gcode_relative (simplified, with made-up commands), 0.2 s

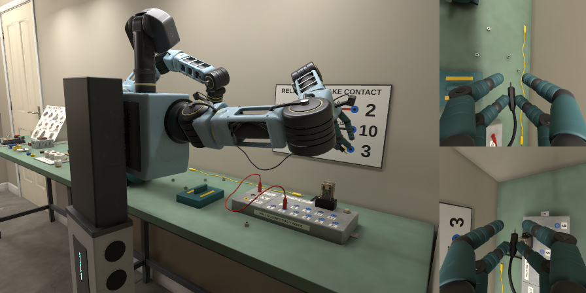R 454 -431 273, 46 -34 -82, -89 -17 -43, 24, tips 19 -20 131, 19 20 131, -19 12 132, -19 -11 133. L 371 57 272, 33 47 -82, 88 16 45, 24, tips 19 20 131, 19 -20 131, -19 -12 132, -19 10 133. Base. Camera -397 -794 413, 68 71 -19, 72 -69 2

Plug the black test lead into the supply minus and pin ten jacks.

T1 G91 G1 X0.0 Y0.0 Z0.0 A0.0 B0.0 C0.0 S24.1
T2 G91 G1 X0.0 Y0.0 Z0.0 A0.0 B0.0 C0.0 S24.0
